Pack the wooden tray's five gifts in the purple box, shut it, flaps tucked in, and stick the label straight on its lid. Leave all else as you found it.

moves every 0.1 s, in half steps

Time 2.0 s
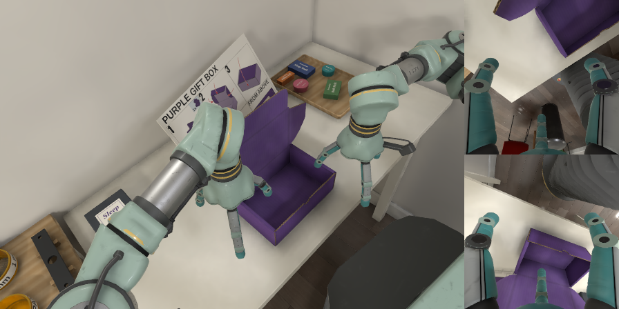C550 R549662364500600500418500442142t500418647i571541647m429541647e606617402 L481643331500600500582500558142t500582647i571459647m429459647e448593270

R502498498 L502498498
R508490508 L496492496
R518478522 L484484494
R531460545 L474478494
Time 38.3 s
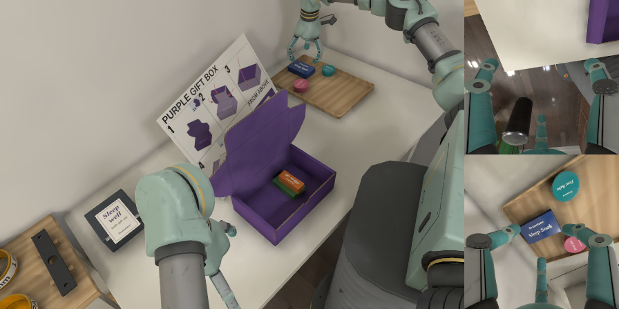C550 R542678511496600507472506404076t500454646i539523646m460523646e599616460 L470640301500600500545500589142t500582647i571459647m429459647e489595235

R500560496t500500501i501501500m499500500
R502558496
R502548498t500499500i502501500m498501500
R502534498
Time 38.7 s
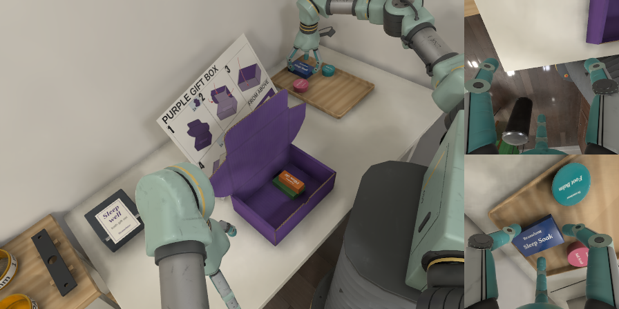C550 R542689510496600507471506404076t500454647i540523646m460523646e599622461 L470640301500600500545500589142t500582647i571459647m429459647e489595235

R500522496
hold
hold
R502496498
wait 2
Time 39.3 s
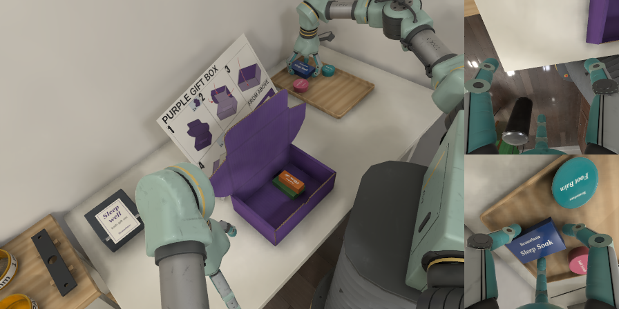C550 R542693510496600507471506404077t500454647i540523647m460523647e599623461 L470640301500600500545500589142t500582647i571459647m429459647e489595235

hold
hold
R500496494
R500494494
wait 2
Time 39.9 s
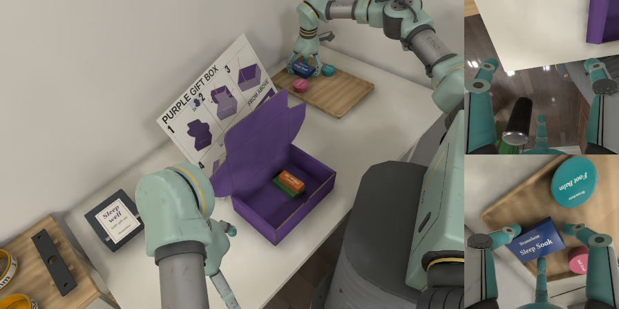C550 R542692510496600507471506404077t500454647i540523647m460523647e599623461 L470640301500600500545500589142t500582647i571459647m429459647e489595235

hold
Rt500504500i496498500m504498500
Rt500512500i490494500m511494500
Rt500506500i496498500m504498500
Rt500504499i495497499m505497499
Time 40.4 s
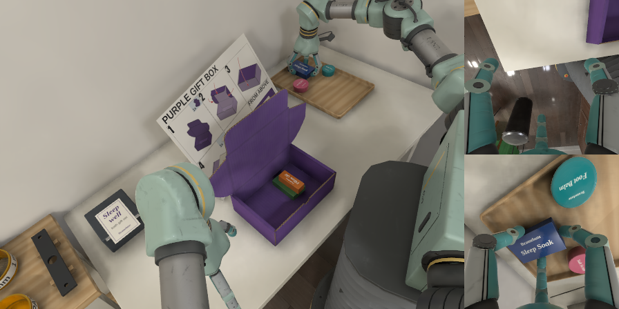C550 R542692510496600507471506404063t500461647i534520647m466520647e599623461 L470640301500600500545500589142t500582647i571459647m429459647e489595235

Rt500506498i491495497m509494497
Rt500510498i488493497m513492497
R500492496
R500474496
R500452492
